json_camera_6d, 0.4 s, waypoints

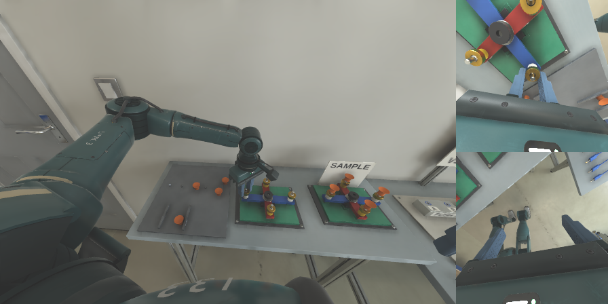R 380 155 206, 0 79 61, 91 25 -33, 110. L 61 135 540, 0 80 60, -82 35 -46, 26. Base. Camera 506, 0 -80 -61
{"right": {"position": [0.380, 0.155, 0.206], "rotation": [0.421, -0.551, 0.721, 0.907, 0.255, -0.335], "gripper": 0.110}, "left": {"position": [0.061, 0.135, 0.540], "rotation": [0.577, 0.492, -0.653, -0.817, 0.350, -0.458], "gripper": 0.026}, "base": [0.000, 0.000, 0.000]}

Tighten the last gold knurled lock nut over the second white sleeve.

{"right": {"position": [0.380, 0.155, 0.206], "rotation": [0.420, -0.550, 0.721, 0.907, 0.255, -0.334], "gripper": 0.110}, "left": {"position": [0.065, 0.135, 0.540], "rotation": [-0.354, 0.566, -0.744, -0.935, -0.214, 0.282], "gripper": 0.000}, "base": [0.000, 0.000, 0.000]}
